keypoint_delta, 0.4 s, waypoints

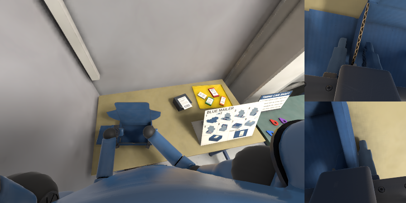R -5 879 307, 6 95 32, 100 -6 -2, 15. L -246 870 322, 0 90 44, 100 0 1, 30. Base. Head -6 56. Camera 1759, 0 83 56, 100 0 0

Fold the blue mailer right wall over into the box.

R517501505494497504478500506 L508423515509500492509504495 B500500500 E501500
